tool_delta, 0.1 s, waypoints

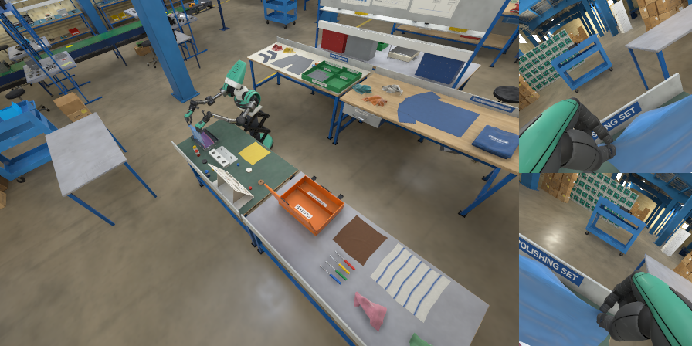R -930 1417 1905, -5 95 -31, -68 -26 -69, 0, tips 15 46 123, 16 61 125, 7 45 63, -10 43 56, -22 42 51. L -802 1410 1753, -32 95 -2, 76 27 59, 0, tips 15 -40 125, 16 -54 126, 6 -45 63, -10 -43 56, -22 -42 51. Base. Camera 1656, -9 78 62, 99 12 0

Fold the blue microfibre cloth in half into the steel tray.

R500500500499500500500t501506498i501494498m500499501r500500500l501499501 L501500498500500500500t501490497i501509497m500500500r500500501l500500500 B500499500
